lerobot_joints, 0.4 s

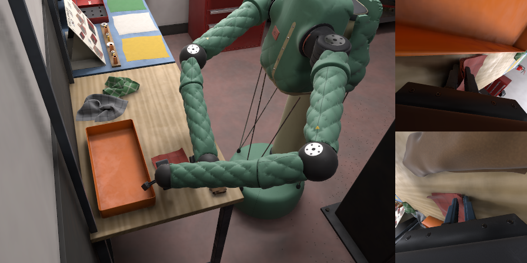R joints 79 -22 -105 61 -105 108 -95, 668 361 872, 11 -54 -83, 6 84 -54, 13. L joints 87 58 -112 90 132 -55 -167, 777 336 872, -9 -64 -77, 8 -77 63, 15. Torso joints 734. Base. Camera 966 1176 2011, -25 -65 -72, -95 31 5
{"right_j1.pos": 78.8, "right_j2.pos": -21.6, "right_j3.pos": -104.6, "right_j4.pos": 60.6, "right_j5.pos": -104.6, "right_j6.pos": 107.7, "right_j7.pos": -94.5, "right_grip.pos": 12, "left_j1.pos": 86.9, "left_j2.pos": 57.6, "left_j3.pos": -112.1, "left_j4.pos": 90.4, "left_j5.pos": 132.3, "left_j6.pos": -54.9, "left_j7.pos": -167.1, "left_grip.pos": 13, "t1.pos": 734.0, "forward.pos": 0.0, "left.pos": 0.0, "turn_left.pos": 0.0}

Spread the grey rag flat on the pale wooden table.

{"right_j1.pos": 79.0, "right_j2.pos": -21.6, "right_j3.pos": -104.4, "right_j4.pos": 60.7, "right_j5.pos": -104.4, "right_j6.pos": 107.9, "right_j7.pos": -94.5, "right_grip.pos": 12, "left_j1.pos": 86.7, "left_j2.pos": 57.8, "left_j3.pos": -111.1, "left_j4.pos": 90.5, "left_j5.pos": 131.8, "left_j6.pos": -55.6, "left_j7.pos": -166.4, "left_grip.pos": 12, "t1.pos": 730.2, "forward.pos": 0.0, "left.pos": 0.0, "turn_left.pos": 0.0}
